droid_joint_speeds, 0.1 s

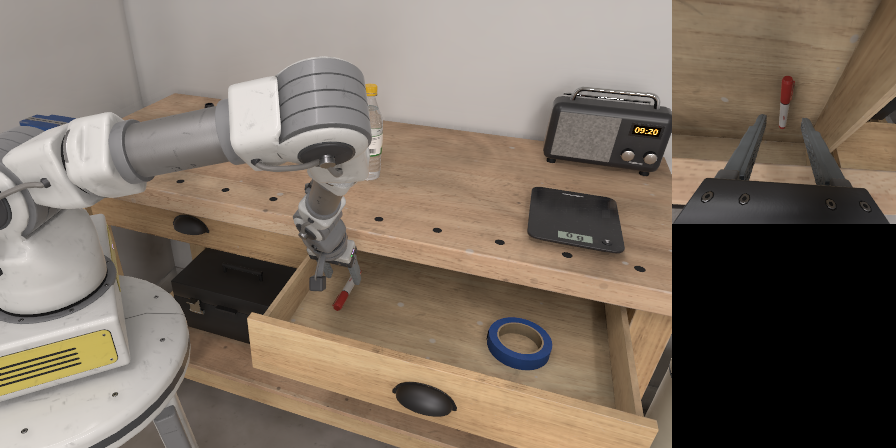R joints 35 71 46 119 40 -22 -106, 489 127 70, 36 37 -86, -70 71 1, 49. Torso joints 342. Camera 133 -621 699, 35 78 -52, 91 -41 0

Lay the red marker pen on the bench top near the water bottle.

[-0.02, -0.02, -0.02, 0.00, -0.02, 0.02, 0.04, 0.39, -0.002]
